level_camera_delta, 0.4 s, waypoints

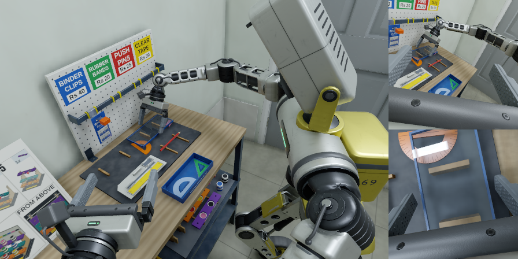R -229 669 849, -29 85 -44, -83 0 55, 110. L -151 349 289, 6 7 100, 99 -11 -5, 110. Base. Camera 712, -3 63 77, 100 5 0

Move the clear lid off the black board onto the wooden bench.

R500505500500500500476 L500500500 B500500500
